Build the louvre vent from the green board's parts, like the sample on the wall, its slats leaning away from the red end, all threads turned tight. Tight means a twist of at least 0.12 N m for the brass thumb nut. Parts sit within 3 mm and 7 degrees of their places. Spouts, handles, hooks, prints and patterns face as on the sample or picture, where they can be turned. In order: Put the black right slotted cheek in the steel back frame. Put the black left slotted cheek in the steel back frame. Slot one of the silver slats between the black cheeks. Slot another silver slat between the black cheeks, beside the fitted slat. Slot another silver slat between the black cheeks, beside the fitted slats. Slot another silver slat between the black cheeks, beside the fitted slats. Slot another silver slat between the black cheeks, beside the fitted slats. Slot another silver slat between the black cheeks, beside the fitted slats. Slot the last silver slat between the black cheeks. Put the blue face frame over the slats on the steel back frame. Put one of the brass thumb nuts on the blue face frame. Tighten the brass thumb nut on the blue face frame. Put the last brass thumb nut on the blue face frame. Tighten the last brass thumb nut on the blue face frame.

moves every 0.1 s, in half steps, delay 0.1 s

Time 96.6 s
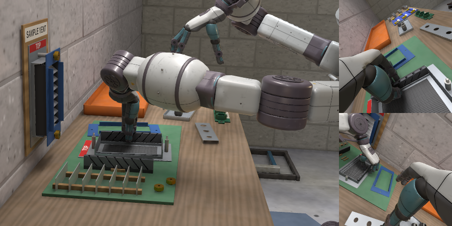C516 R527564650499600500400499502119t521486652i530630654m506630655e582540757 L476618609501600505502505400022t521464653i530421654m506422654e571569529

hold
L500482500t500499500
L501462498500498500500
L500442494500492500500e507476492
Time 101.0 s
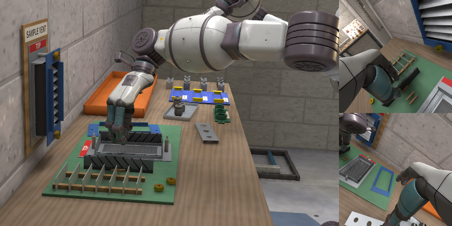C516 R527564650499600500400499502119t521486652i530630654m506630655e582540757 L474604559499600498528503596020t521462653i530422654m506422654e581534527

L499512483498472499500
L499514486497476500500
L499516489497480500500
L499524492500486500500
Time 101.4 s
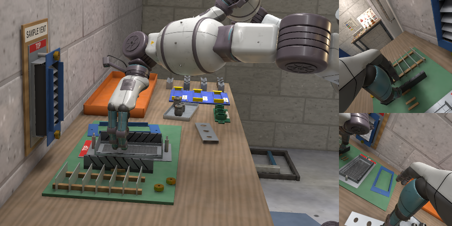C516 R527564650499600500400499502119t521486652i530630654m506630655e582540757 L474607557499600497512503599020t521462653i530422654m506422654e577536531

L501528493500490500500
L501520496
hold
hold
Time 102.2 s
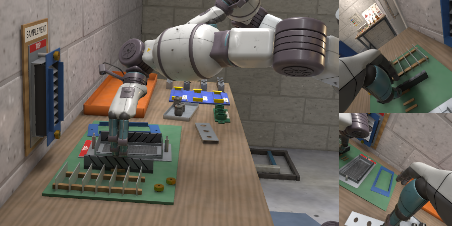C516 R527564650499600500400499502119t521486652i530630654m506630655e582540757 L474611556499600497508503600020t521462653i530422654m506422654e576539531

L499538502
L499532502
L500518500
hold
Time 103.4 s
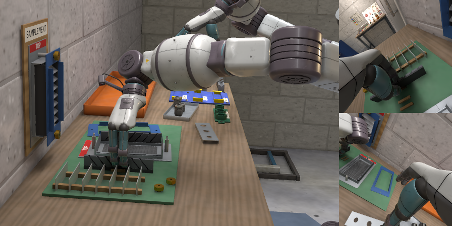C516 R527564650499600500400499502119t521486652i530630654m506630655e582540757 L474618556499600495507505600007t521456654i530428655m506429655e575542531

Lt500501500i500505500
Lt501493498i500503499m500503499
Lt501484495i500506497m500506497
Lt502479493i500509496m500507497
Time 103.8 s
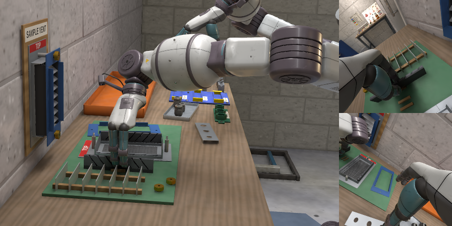C516 R527564650499600500400499502119t521486652i530630654m506630655e582540757 L474618556499600495507505600004t522455653i530429654m506430655e575542531

Li500510496
hold
hold
L500482500i499511496
L500460500
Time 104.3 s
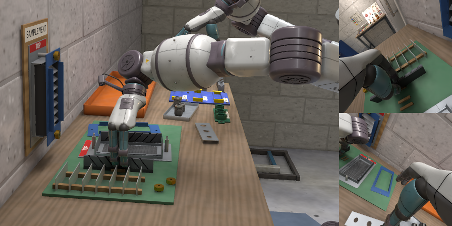C516 R527565650499600500400499502119t521486652i530630654m506630655e582540757 L474617556500600495507505600004t522454653i530429654m506430655e575542531

L500432500
L500418503500504500500e513472498
L500432506500516500500e517478486
L502464507500530500500
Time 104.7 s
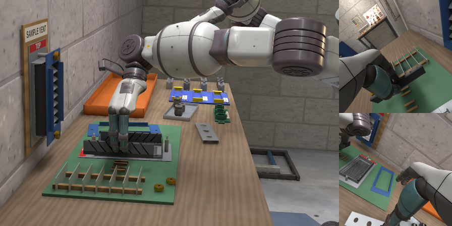C516 R527564650499600500400499502119t521486652i530630654m506630655e582540757 L474602557499600495512505599004t522454653i529429654m506430655e578536530

L502484510501536498500
L502492510501538498500
L501496511503538500500
L502498510503538500500
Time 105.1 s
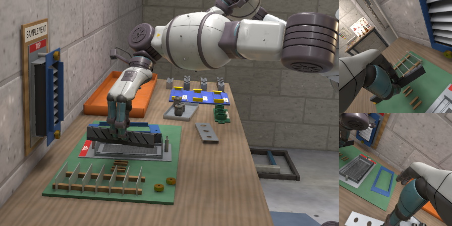C516 R527565650499600500400499502119t521486652i530630654m506630655e582540757 L474600558499600496536504593004t522454653i529429654m506430655e583534524

L504500511503538500500
L502498510502538501500
L502498510500538500500
L502500510501538498500
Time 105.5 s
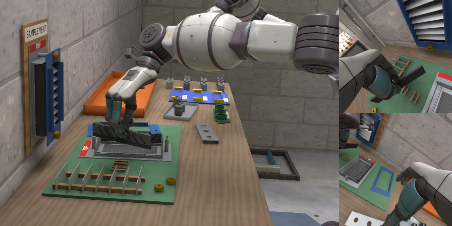C516 R527564650499600500400499502119t521486652i530630654m506630655e582540757 L474600561499600497561503579004t522454653i529429654m506430655e587534517

L501502511503538500500e522516466
L502500510503538500500
L503500508503536500500
L502498510503536500500t501483494m500507497
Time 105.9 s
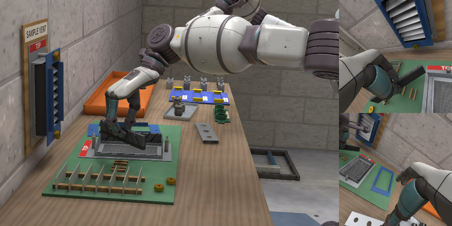C516 R527564650499600500400499502119t521486652i530630654m506630655e582540757 L475600563499600498583502556004t522454653i529429654m506430655e592536511

L504500511503538500500
L502500513503538500500
L501500508503538500500
L501500508503538500500
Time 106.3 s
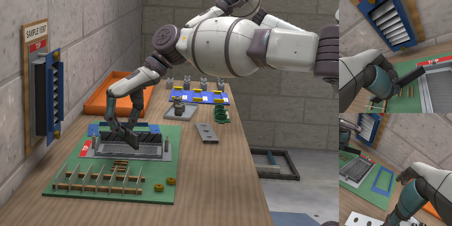C516 R527564650499600500400499502119t521486652i530630654m506630655e582540757 L475600566499600499595501530004t521454653i529429654m505430654e596539506

L502500510503538500500
L502500510502536501500e509524481
L502500510502536501500
L501500508503536500500
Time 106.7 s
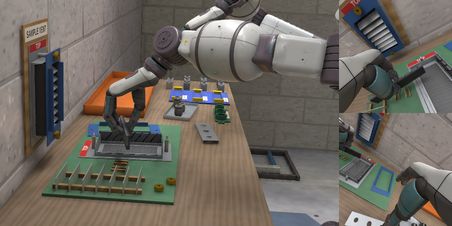C516 R527564650499600500400499502119t521486652i530630654m506630655e582540757 L475600568499600499600501506004t521454653i529429654m505430654e598543502

L500500506501522498500
hold
hold
L500498500502500501500
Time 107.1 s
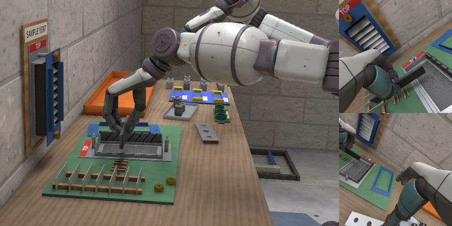C516 R527565650499600500400499502119t521486652i530630654m506630655e582540757 L475600569499600500600501492004t521454653i529429654m505430654e598544502

hold
hold
L502500504500516500500
L502500510500532500500
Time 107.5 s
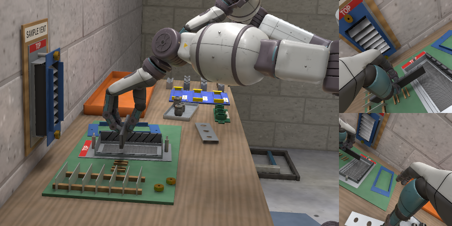C516 R527564650499600500400499502119t521486652i530630654m506630655e582540757 L476600569499600500599501488004t521454653i529429654m505430654e598544501

L502500510500536500500
L501500508501536498500
L499498510503538500500
L501500511502538501500
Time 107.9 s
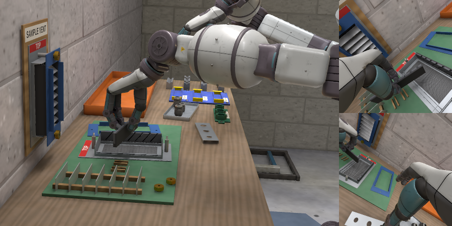C516 R527564650499600500400499502119t521486652i530630654m506630655e582540757 L476599571499600501593501464004t521454653i529429654m505430654e598548501

L502500510502538501500
L502500510503538500500e486530504
L502500510501538498500t500483494
L499500510500538500500
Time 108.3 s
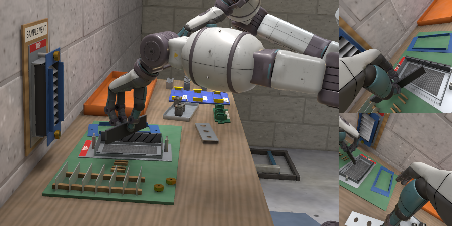C516 R527564650499600500400499502119t521486652i530630654m506630655e582540757 L476600574499600502577502436004t521454653i529429654m505430654e595553502

L499498510502538501500
L501500511502538501500
L502500510500536500500
L502500510500536500500
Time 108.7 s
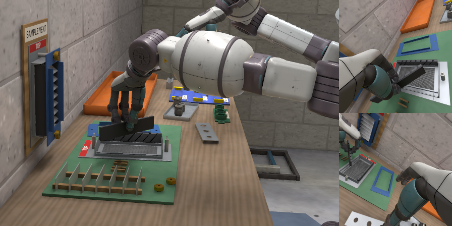C516 R527564650499600500400499502119t521486652i530630654m506630655e582540757 L476600576499600503558503419004t521454653i529429654m505430655e591556505

L501500511503538500500
L501502511503538500500
L499502510500538500500
L501502511500536500500
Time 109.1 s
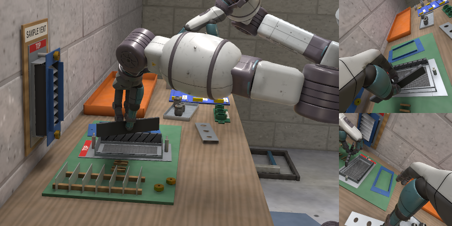C516 R527564650499600500400499502119t521486652i530630654m506630655e582540757 L477600578500600504530504405004t521454653i529429654m505430655e585559511

L501502508500532500500
L502506507500528500500
L500506506500524500500
L500508506500520500500
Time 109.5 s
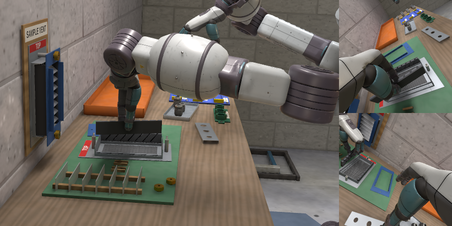C516 R527564650499600500400499502119t521486652i530630654m506630655e582540757 L477601580500600505508505400004t521454653i529429654m505430655e580561517

L500518506498514499500
L502530504498510499500
L500536500500506500500e496526502
L498534499e498524499
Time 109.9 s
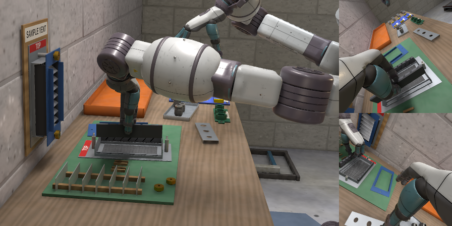C516 R527564650499600500400499502119t521486652i530630654m506630655e582540757 L477606581501600505499505400004t521454653i529429654m505430655e578564519

L498522499
L500506500
hold
hold
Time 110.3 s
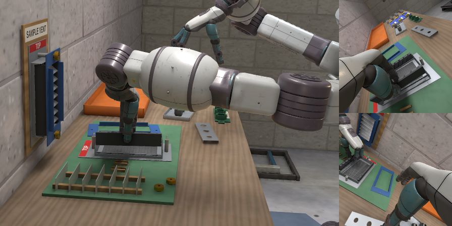C516 R527564650499600500400499502119t521486652i530630654m506630655e582540757 L477610581501600505499505400004t521454653i529429654m505430655e578566519

hold
L500500500500502500500
L502502501499504502500
L502504501497504500500
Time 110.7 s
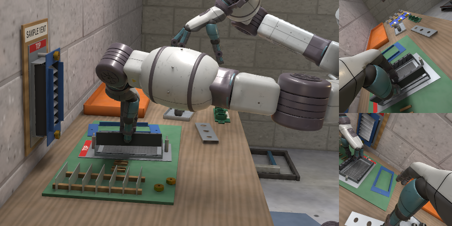C516 R527564650499600500400499502119t521486652i530630654m506630655e582540757 L477610581500600504498504400004t521454653i529429654m505430655e577566519

L500504500497504500500t500484494m501508496
L500506500
L503508500
L501510498
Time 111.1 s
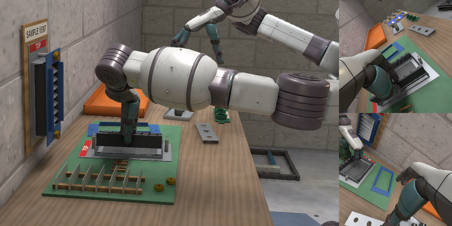C516 R527564650499600500400499502119t521486652i530630654m506630655e582540757 L477611581500600503496503400004t521454653i529430654m506431654e577566519

L500510500
L500512500
L500512500
L500512500
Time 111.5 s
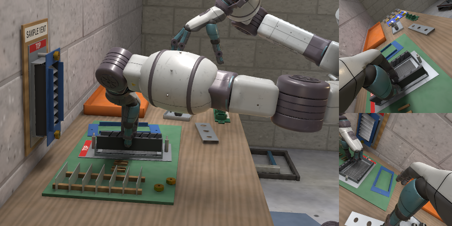C516 R527564650499600500400499502119t521486652i530630654m506630655e582540757 L477614581500600503496503400004t521454653i529430654m506431654e577567519

L500512500
L500512500
L500510500
L500510500
